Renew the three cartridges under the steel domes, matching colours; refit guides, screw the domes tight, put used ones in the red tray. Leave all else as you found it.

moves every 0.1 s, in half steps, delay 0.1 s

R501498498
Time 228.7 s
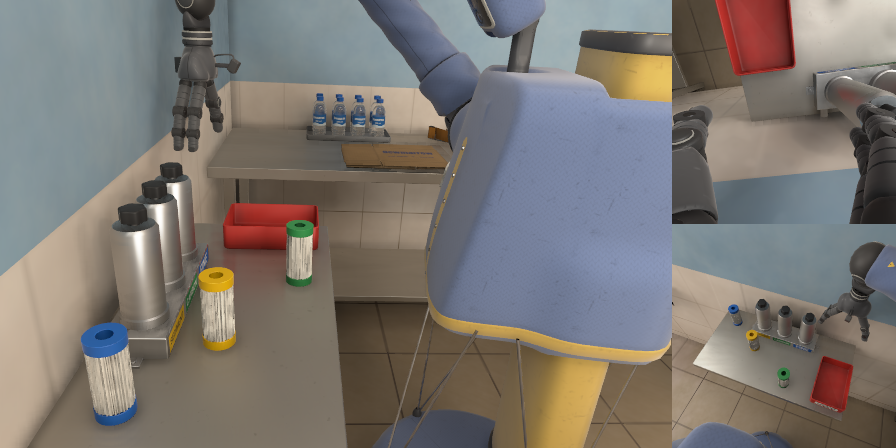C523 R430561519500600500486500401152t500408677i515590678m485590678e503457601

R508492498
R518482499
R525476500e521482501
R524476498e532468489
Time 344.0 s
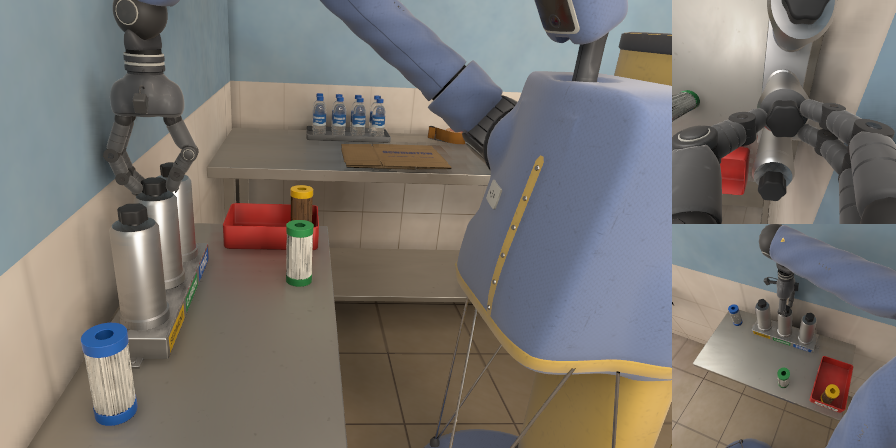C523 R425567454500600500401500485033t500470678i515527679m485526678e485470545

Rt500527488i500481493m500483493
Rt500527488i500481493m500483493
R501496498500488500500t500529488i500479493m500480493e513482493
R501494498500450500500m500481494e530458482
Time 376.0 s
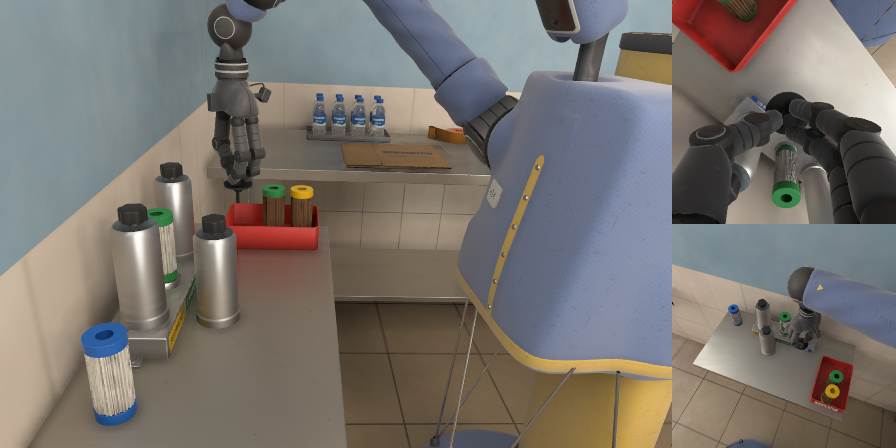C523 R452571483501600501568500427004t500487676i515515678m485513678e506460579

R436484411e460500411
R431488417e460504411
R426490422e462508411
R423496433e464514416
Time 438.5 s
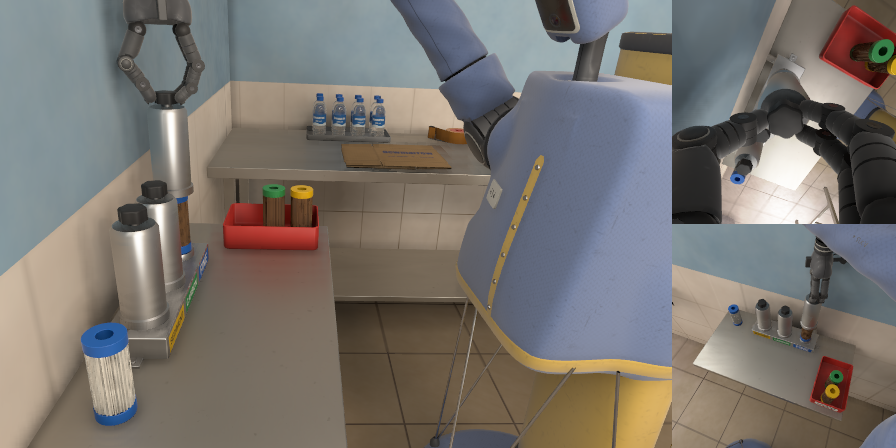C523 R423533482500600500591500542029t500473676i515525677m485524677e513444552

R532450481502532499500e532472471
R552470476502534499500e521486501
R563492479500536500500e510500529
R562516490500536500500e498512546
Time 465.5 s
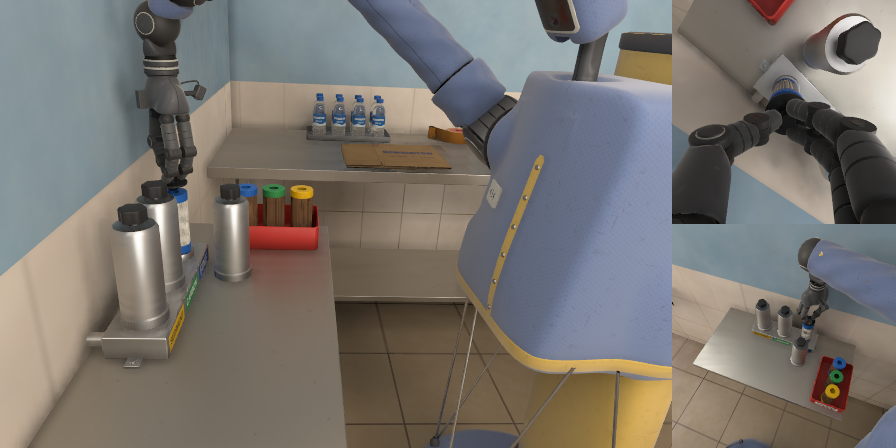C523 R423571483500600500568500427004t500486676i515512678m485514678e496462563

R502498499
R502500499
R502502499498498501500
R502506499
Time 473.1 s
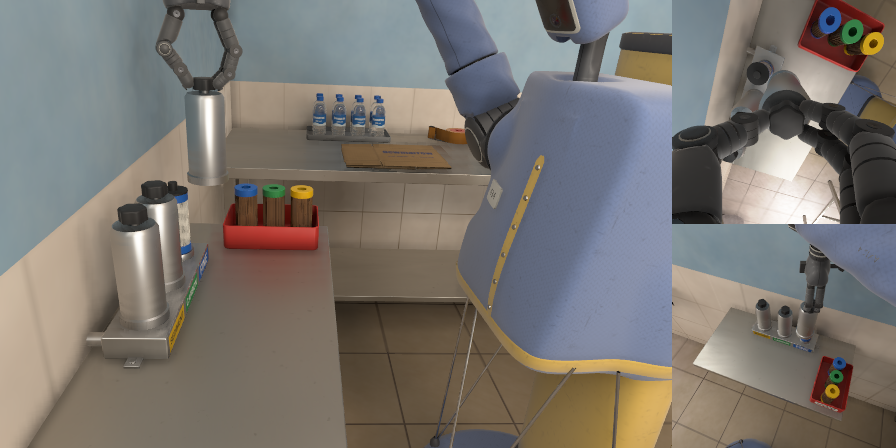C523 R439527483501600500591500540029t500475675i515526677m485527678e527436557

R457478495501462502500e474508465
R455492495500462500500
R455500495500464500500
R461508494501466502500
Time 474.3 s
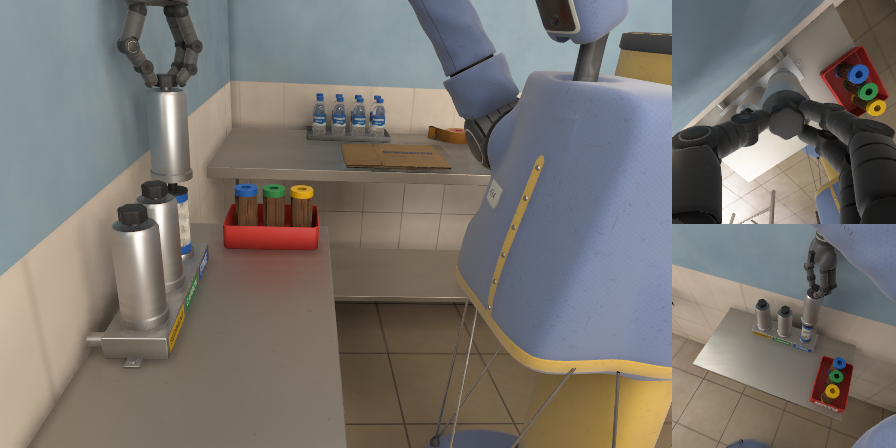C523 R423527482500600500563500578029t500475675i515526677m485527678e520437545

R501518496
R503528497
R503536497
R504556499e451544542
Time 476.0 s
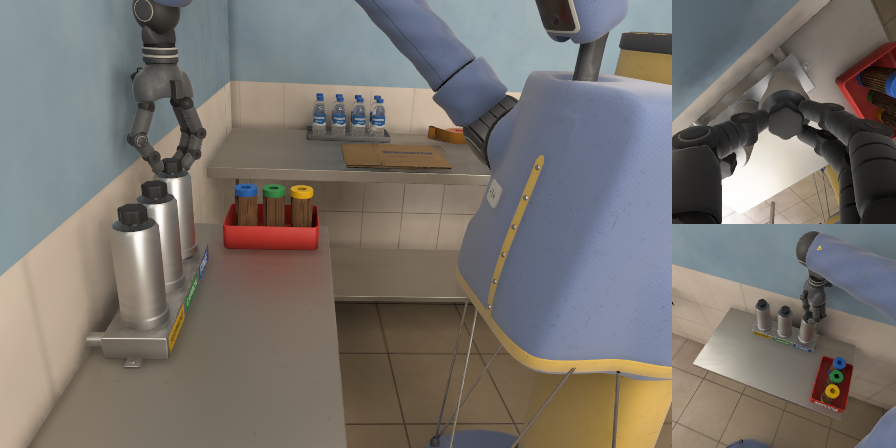C523 R423566482500600500563500578029t500474676i515525677m485526678e498459562

R504502501500532500500
R504502501500560500500
R504502499500586500500
R504502499500598500500e478528512
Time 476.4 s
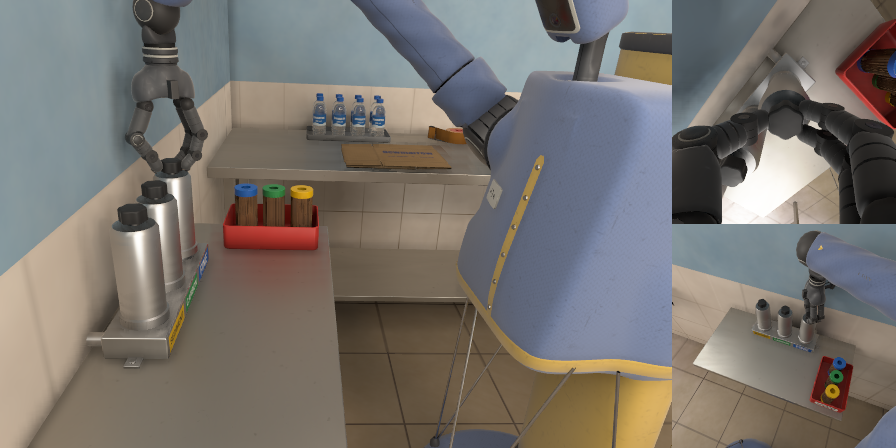C523 R423566482500600500580500560029t500474676i515525677m485526677e497462564

R504502499500600500500
R506502498502600499500
R506502498500600500500e479528507
R505502497500600500500
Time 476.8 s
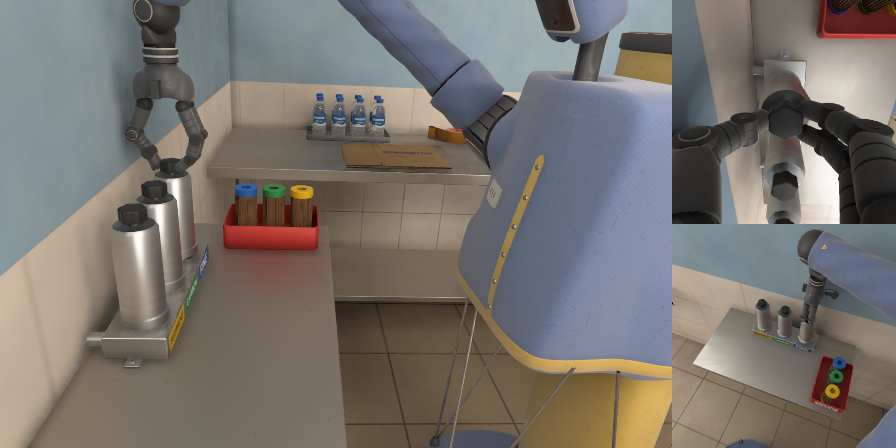C523 R423567482500600500600500491029t500474676i515525677m485525677e493467567

R505502497500600500500e481526507
R503502497500598500500
R503502495502598499500
R503502495502598499500e485518500
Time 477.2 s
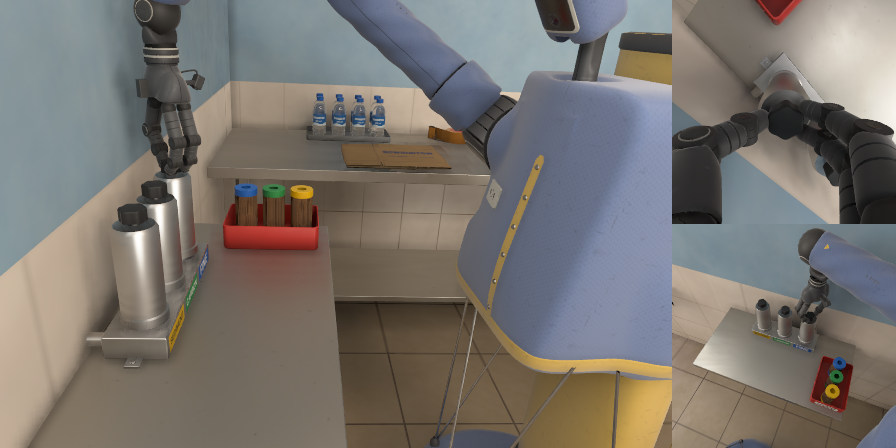C523 R423567483500600500567500426029t500474676i515525677m485525677e490472569

R503502495500594500500e502494493
R503502495500590500500e501496496
R501502496500588500500
R501502496500588500500e486518504
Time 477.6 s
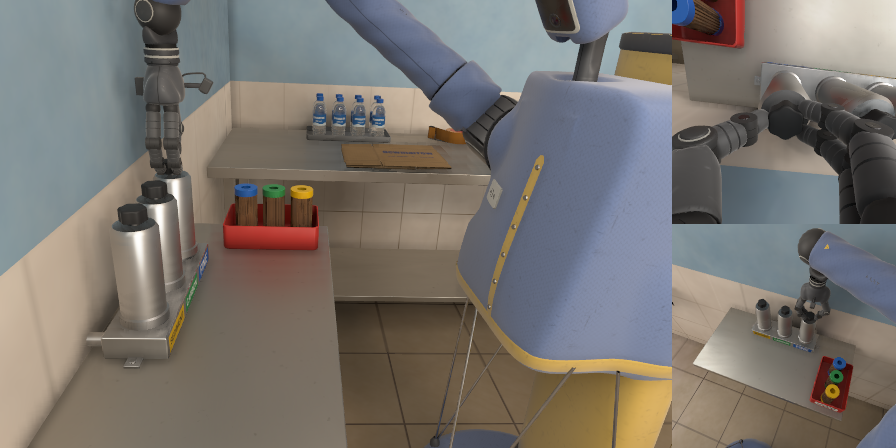C523 R423567483500600500495500400029t500473676i515525677m485525677e489473569

R501502496500588500500e500496494
R500502494500592500500e502496493
R499502496500598500500
R499502496500596500500t500527489i500481493e488516503
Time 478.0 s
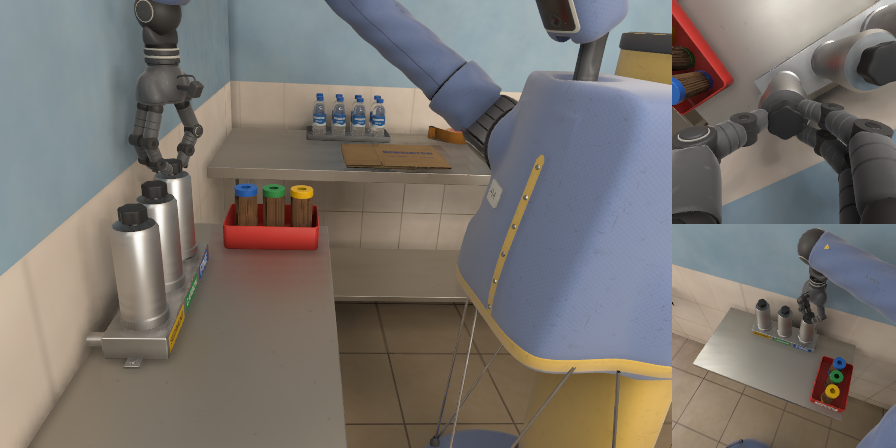C523 R423567482500600500440500420029t500473676i515524677m485525677e490472569

R499502496500592500500e500494494
R499502496500590500500e501496496
R499502498500594500500
R499504498501588502500t500520494i500487496m500485495e487520507
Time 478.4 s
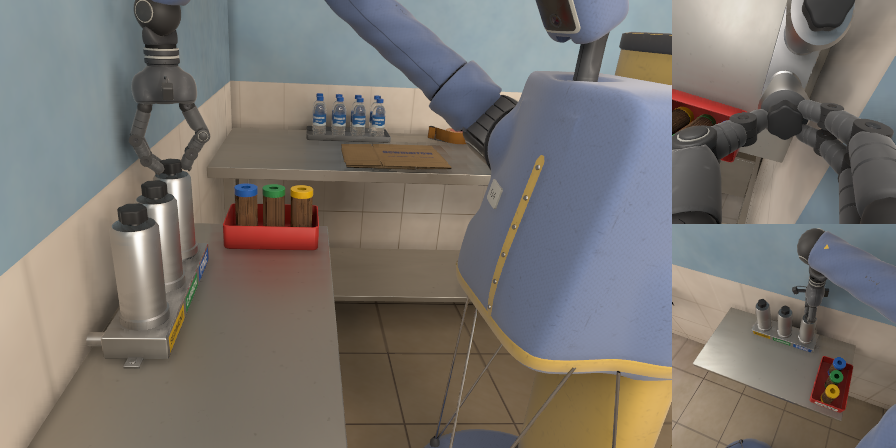C523 R423567482500600500403500477029t500473676i515524677m485525677e489472569

R499502498500554506500t500506499i500496499m500495499
R501500498501510510500t500499500i500501500m500501500
R501500498502460508500t500498500i500502500m500502500e521472501
R499500498503424503500t500497500i500503500m500503500e526462489
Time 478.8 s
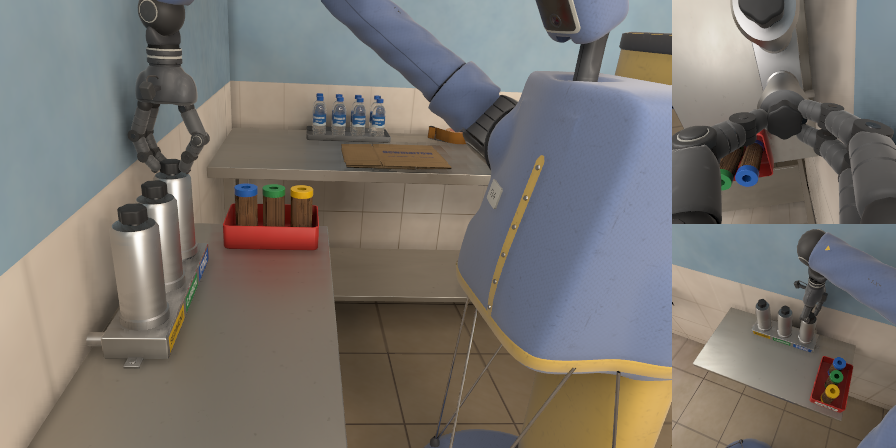C523 R423567482497600500401497516031t500471676i515525677m485525678e489474571

R501498498504408501500t500497500i500505500m500505500
R502498499504402501500t500496499i500506500m500506500e515482494
R502496499504402501500t500496500i500505500
R504496499504402501500e514478490
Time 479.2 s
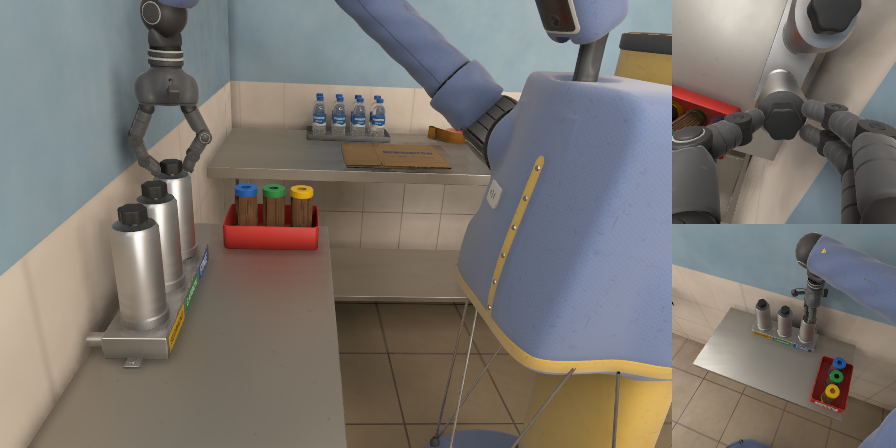C523 R423567482495600500416496446043t500466676i515530677m485531678e495466568

R503498497504406501500t500500501i500502501
R503496497504412501500m500501500
R502498499504414501500t500501500
R502496499504408501500
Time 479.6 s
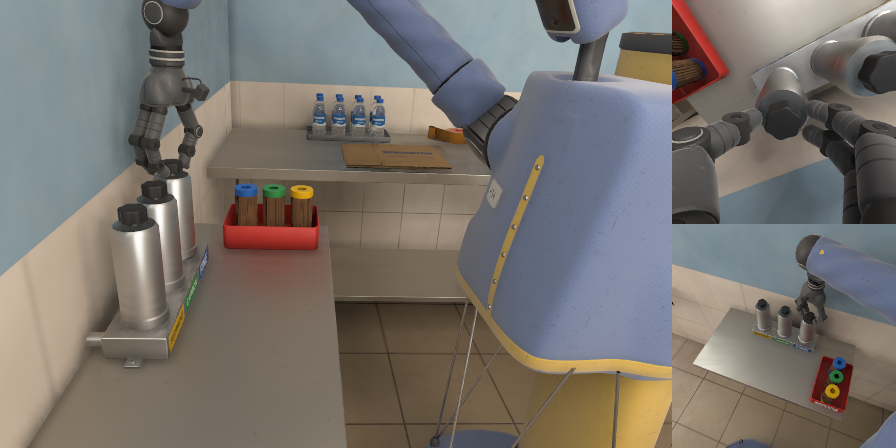C523 R423567482495600500463498407046t500464677i515533678m485533678e497463567

R502496499504404501500
R501498498506404500500e511482485
R501498498506404500500
R503496497504402499500e516478481
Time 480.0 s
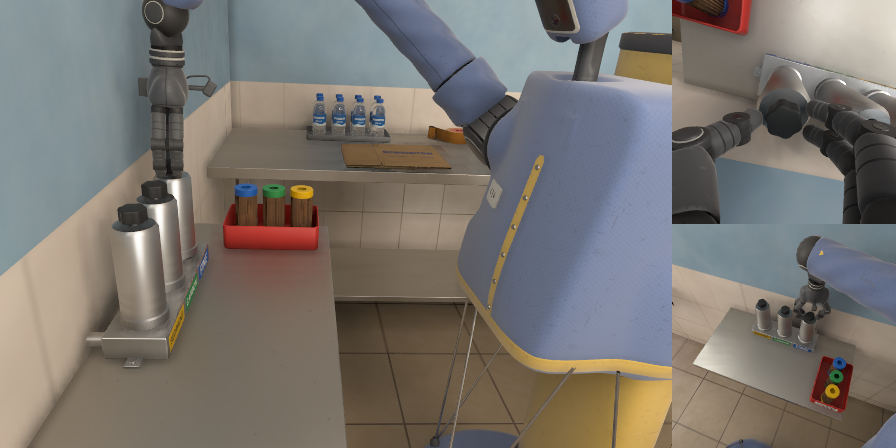C523 R423567482495600500541502409046t500465677i515533678m485533678e500458563

R504498499504404499500
R502498499504402501500
R501496498504400501500e519476477
R501496498504398501500
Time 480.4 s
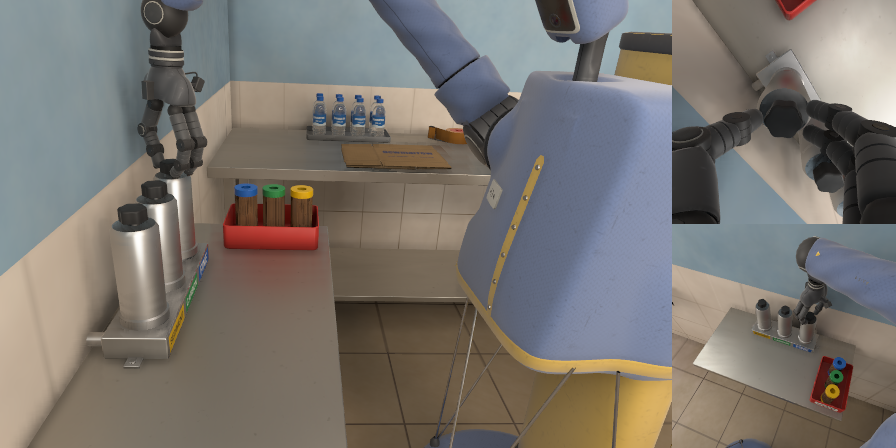C523 R423567482495600500588504452046t500465676i515533678m485533678e504454561

R503496497504398501500
R504498499504398501500e518476473
R502498499504406501500t500504500i500495500m500497500
R501496498503440495500t500512500i500488500m500489500
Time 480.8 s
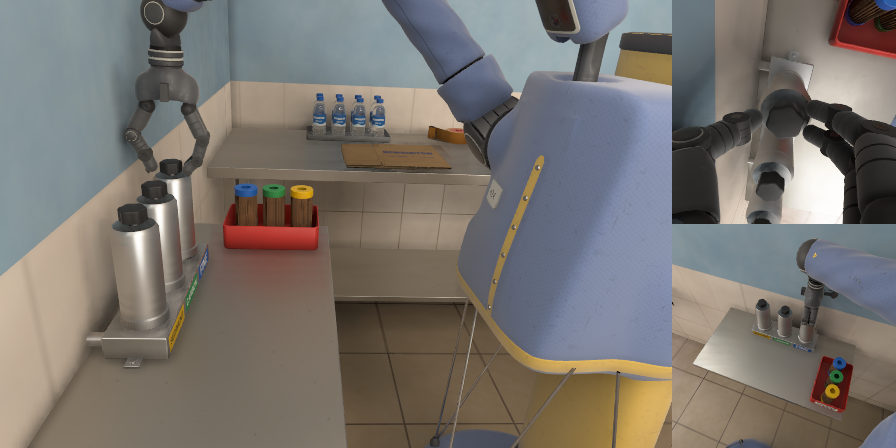C523 R423567482496600500593504536046t500465676i515533678m485533678e510446553

R499496498502478491500m500489500e482512488
R499498498500498494500t500506498i500495498m500496499
Rt500514494i500489495m500491496
Rt500524489i500480492m500483493
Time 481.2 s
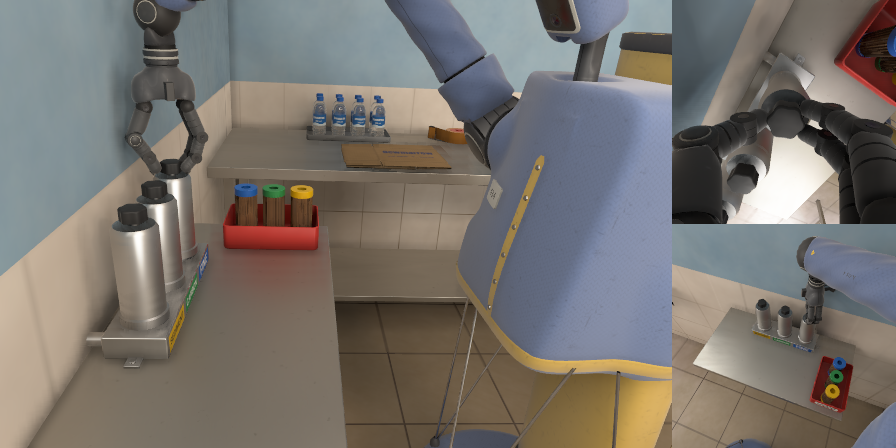C523 R423567482500600500585500552032t500472677i515527679m485527678e508447552

Rt500525489i500479492m500482493
R504496499500508500500t500524491i500480494m500482495e489510505
R504496499500544500500t500521493i500482495m500485496e475526521
R504496499500582500500t500524491i500480494m500483495
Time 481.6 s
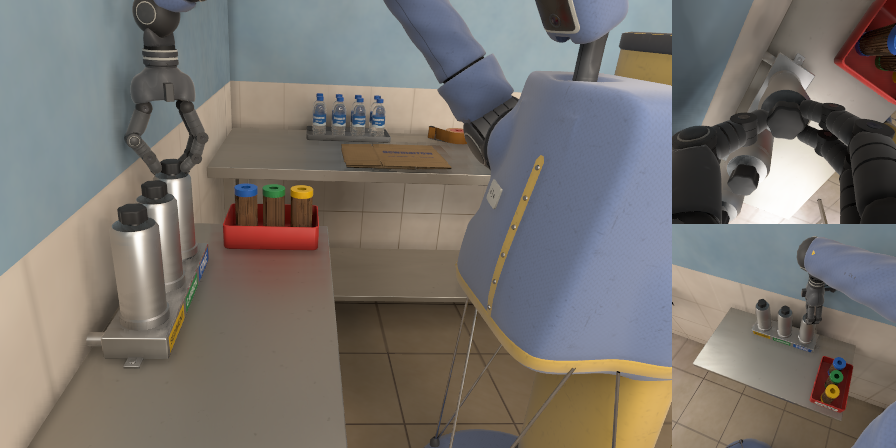C523 R423567482500600500589500546030t500473676i515525677m485525677e506449554

R504496499500600500500t500527489i500478492m500481493
R503498497502602499500e472532520
R503498497502602499500i500479492
R505496497500602500500e474532519
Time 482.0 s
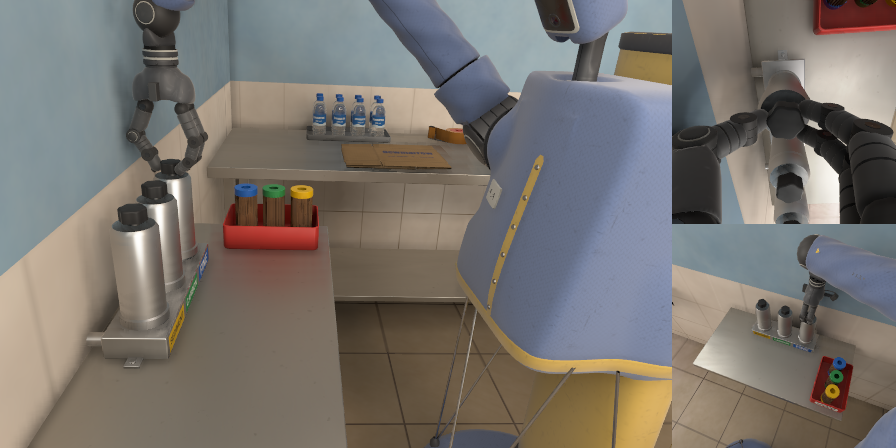C523 R423567482500600500599500484029t500473676i515525678m485525677e502454559

R503498497500600500500
R503498497500598500500e475530515
R503496495500598500500
R503498495500598500500e478528512
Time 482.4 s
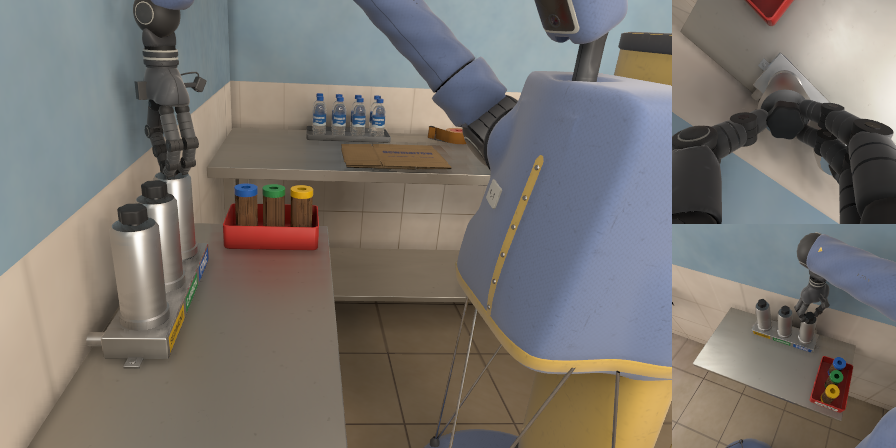C523 R423568483500600500561500420029t500473676i515525678m485525677e498460563

R503498495500596500500
R503496495500596500500
R503496495500598500500e480526509
R501498496500598500500
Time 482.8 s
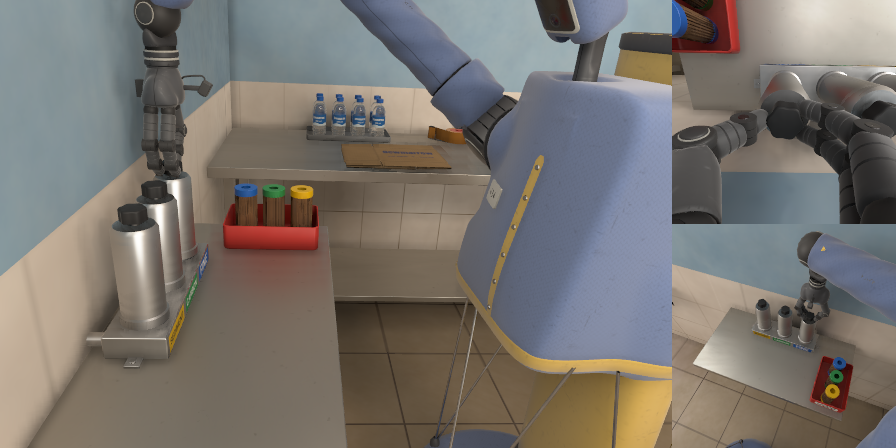C523 R423568483500600500492500400029t500473676i515525678m485525677e494466566

R501498496500596500500
R501496496500596500500e483524506
R501496496500598500500
R501498496501598502500e485522504
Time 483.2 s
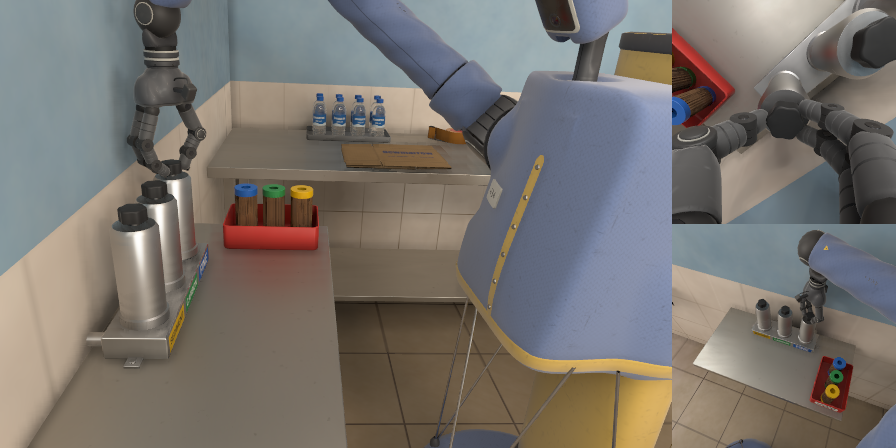C523 R423568483501600500427500432029t500473676i515525677m485525677e490471568

R499496496501598502500
R499496496500598500500e485522504
R499498496501582502500t500517494i500487496m500489497
R499498498500544508500t500503499i500498499m500498499
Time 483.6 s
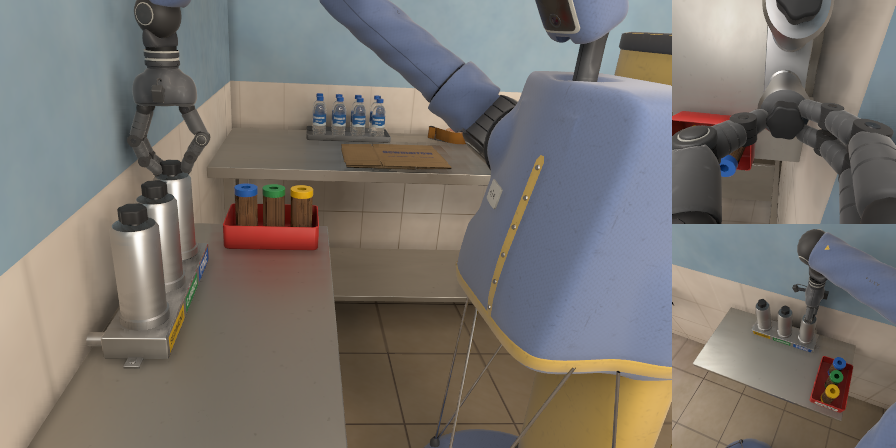C523 R423568482500600500400500499029t500473676i515525677m485525677e488475570

R501496498499498511500t500499500i500501500m500501500e516488512
R501498498500450508500t500498500i500503500m500503500e528464497
R501498498503418503500t500498500i500504500m500504500
R499498498504406501500t500496500i500506500m500505500e514476490
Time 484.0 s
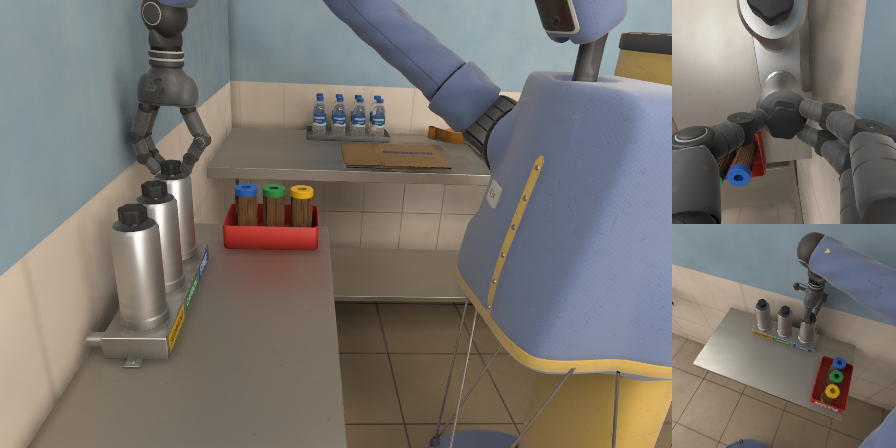C523 R423568482495600500400495502034t500470676i515526678m485526677e491472571

R500498500504402501500t500496500i500506500m500505500
R504496499504402501500t500496500m500504501e513480493
R504496499504402501500t500498500
R503496497504404501500t500500501e513480486
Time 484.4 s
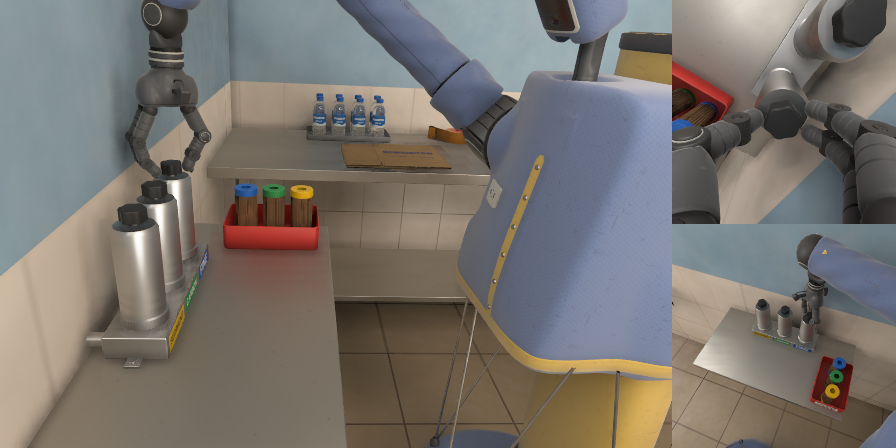C523 R423568482495600500424496435045t500465676i515533678m485532677e494466569

R501496498504404501500t500501500m500501500
R501496498504406501500t500501500e504494493
R501496498504412501500
R502498499504412501500
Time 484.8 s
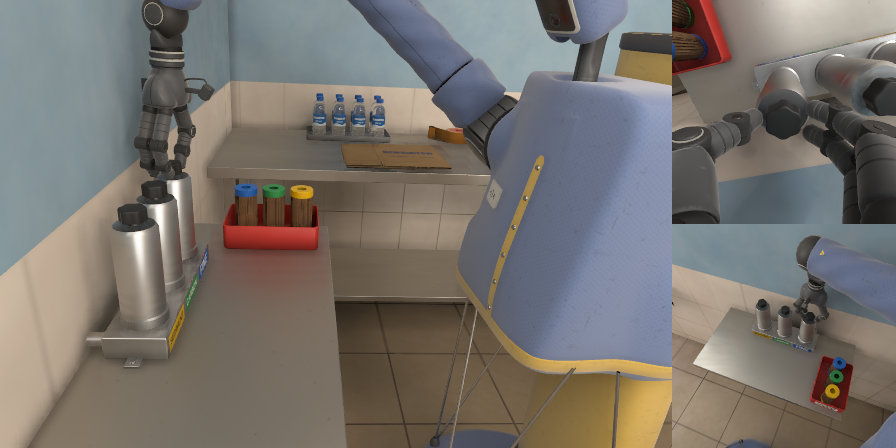C523 R423568482495600500486499401046t500465677i515533678m485533678e497463567

R502496499504408501500e511480485
R503496497506404500500
R503496497506404500500e515478479
R501498498504404501500
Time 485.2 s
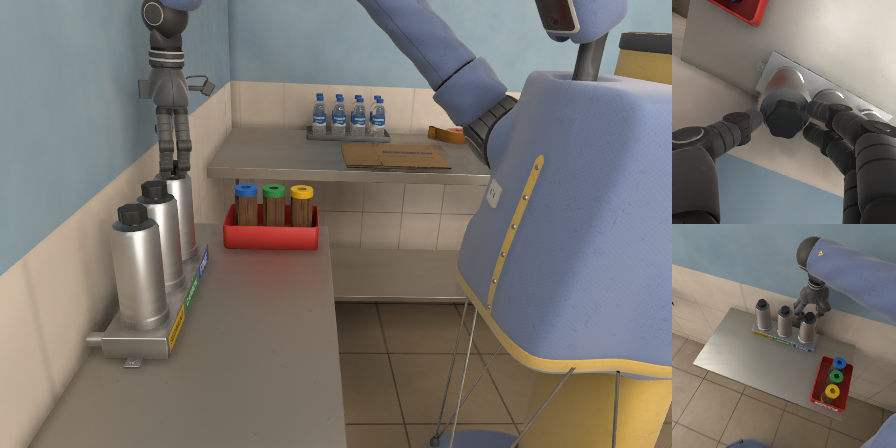C523 R423568482495600500560503420046t500465677i515533678m485534678e501457563

R502498499504400501500e516478481
R504496499504398501500
R503496497504398501500e519476477
R501498498506398500500
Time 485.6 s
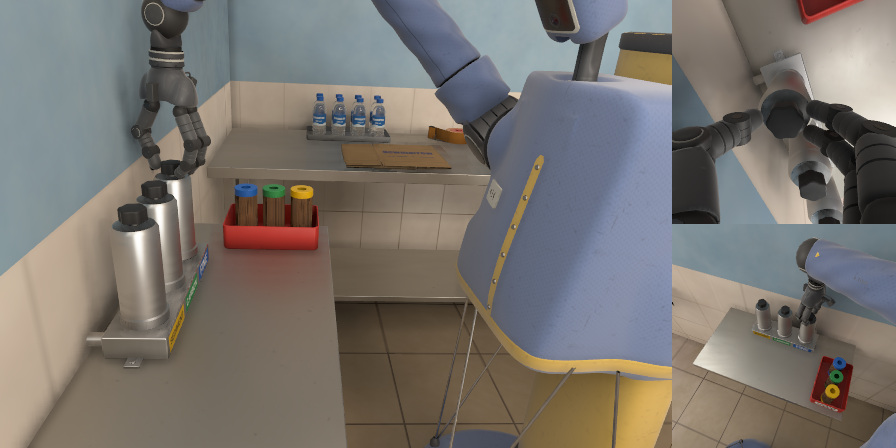C523 R423568482495600500596505474046t500465677i515533678m485534678e504453560

R501496498506398500500
R502496499504412499500t500506500i500495500m500494500
R502498499500450494500t500512500i500489500m500488500
R502498499499484490500t500508500i500493500m500493500
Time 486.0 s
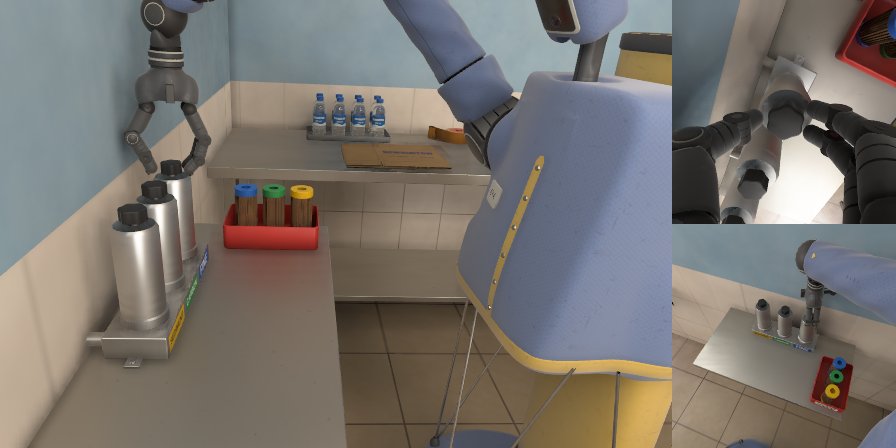C523 R423568482495600500589504546044t500466677i515533678m485533678e509448554

R501498498500498494500t500507498i500495499m500495499e482512494
Rt500516493i500490496m500489496
Rt500526488i500482493m500481492
Rt500526489i500482494m500481493
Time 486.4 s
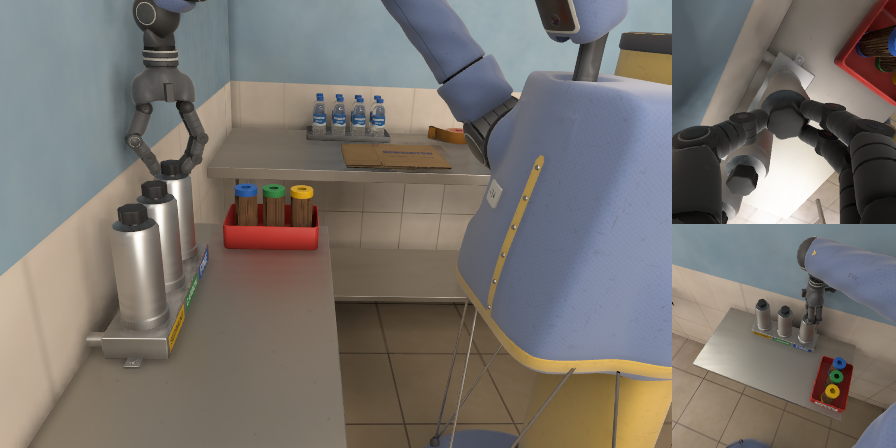C523 R423568482500600500585500552032t500472676i515526677m485526678e507448553

R504496499500514500500t500528489i500480494m500479493e486514508
R504496499500552500500
R504496499500588500500i500480493
R504496499502602499500
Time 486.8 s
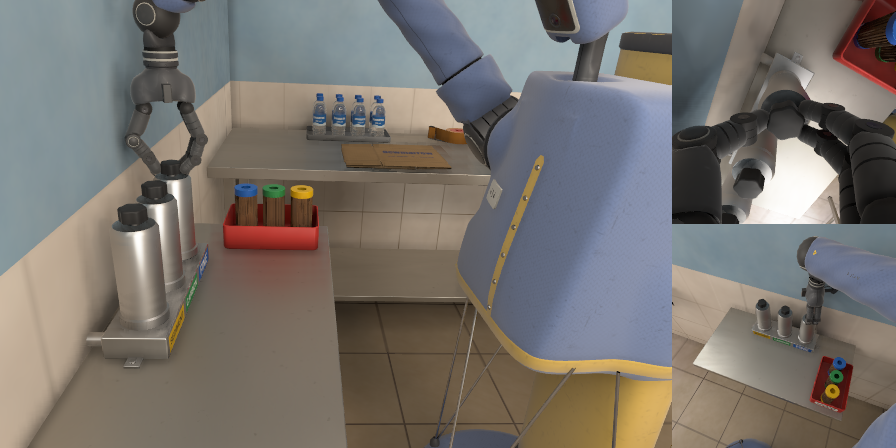C523 R423568482500600500593500537029t500473676i515525677m485525677e505451555

R503496497502604499500
R505498497500604500500e474532519
R505498497500604500500
R505496497500600500500
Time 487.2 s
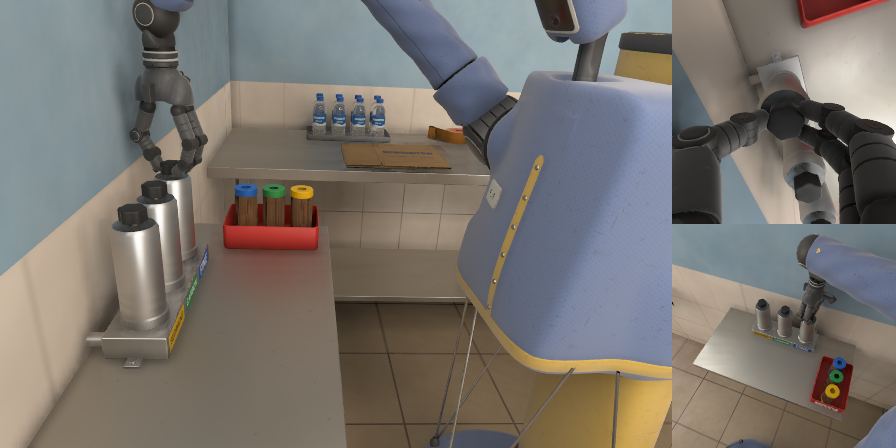C523 R423568482500600500592500462029t500473676i515525677m485525677e500457561

R503496497500598500500e477528514
R503498495500598500500
R503498495502598499500
R503496495500598500500e480528509
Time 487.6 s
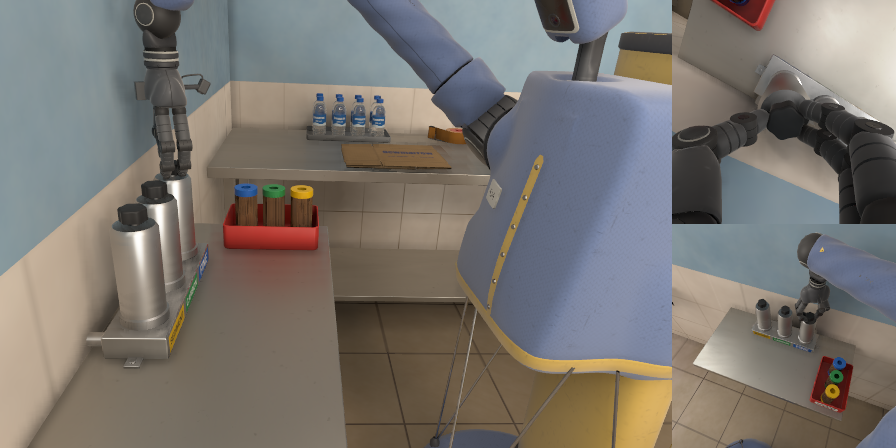C523 R423568483500600500542500409029t500473676i515525677m485525677e496463565

R503496495500600500500
R503498495500600500500e482526509
R501498496500598500500
R501496496500598500500
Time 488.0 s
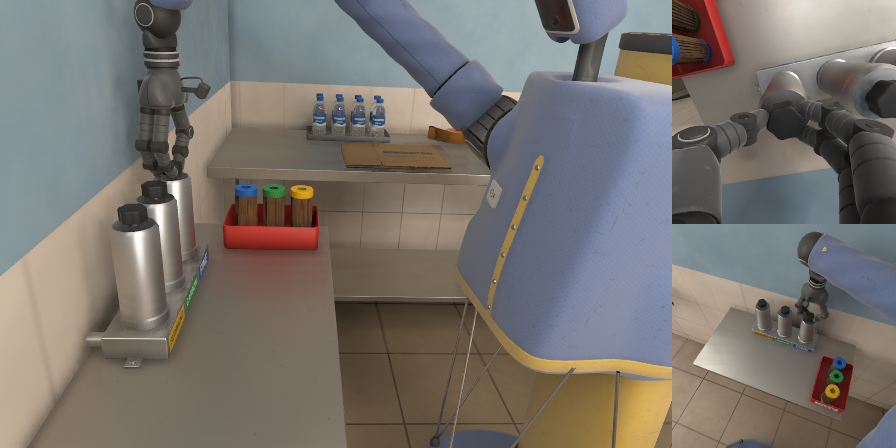C523 R423568483500600500470500405029t500473676i515525677m485525677e492468567

R501498496500598500500e483524506
R501498496502598501500
R501496496502598501500
R499496496500596500500e486524508
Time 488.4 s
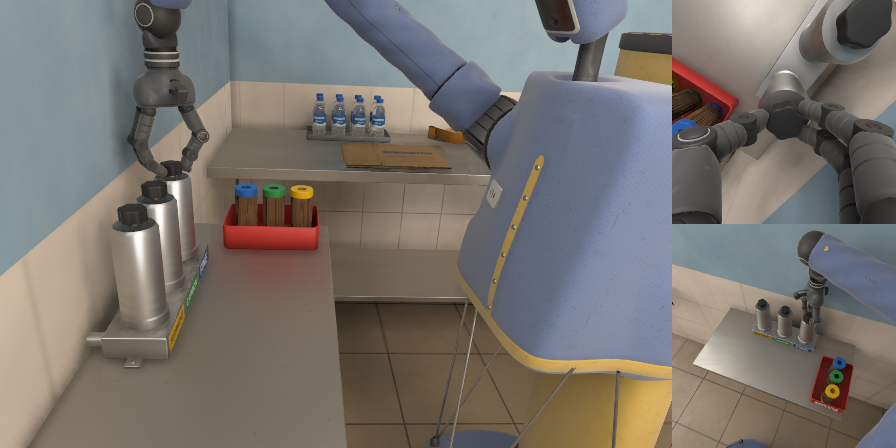C523 R423568482500600501410500457029t500473676i515525677m485525677e488474569

R499498496498594501500
R499498498499578504500t500517494i500488496m500488496e497506505
R499498498500542508500t500503499i500498499m500498499
R501496498501498510500t500499500i500501500m500501500e511492510
